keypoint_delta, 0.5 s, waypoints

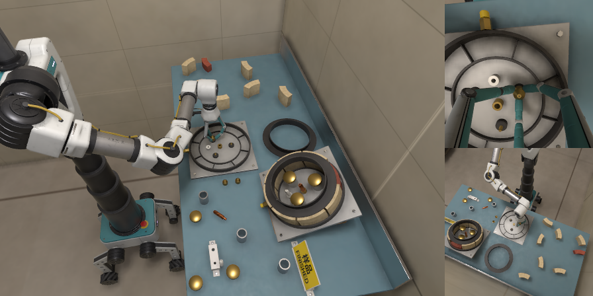R -86 1051 902, 0 100 0, 44 0 90, 17, tips 0 -14 199, 13 8 200, -13 8 199. Base. Camera 1086, -3 78 62, 100 4 0

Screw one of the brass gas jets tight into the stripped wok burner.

R500499500502500517500500484t500518493i476486489m522486490
